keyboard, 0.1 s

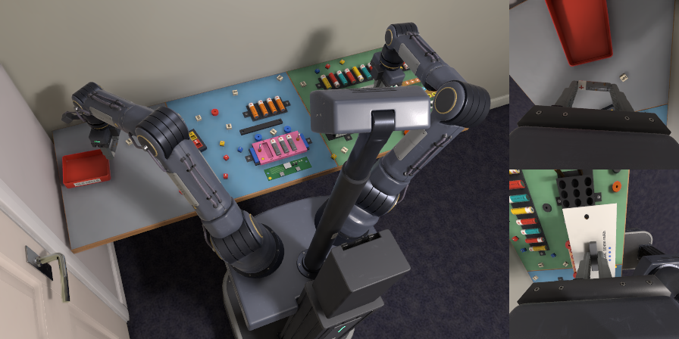R 430 1005 903, 0 100 0, 35 0 -94, 13. L -400 1093 730, 1 100 0, 7 0 100, 62. Base. Camera 1202, 3 86 51, 100 -4 0

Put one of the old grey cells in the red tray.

R> x12 L> a16 f11 s2 q5 x13
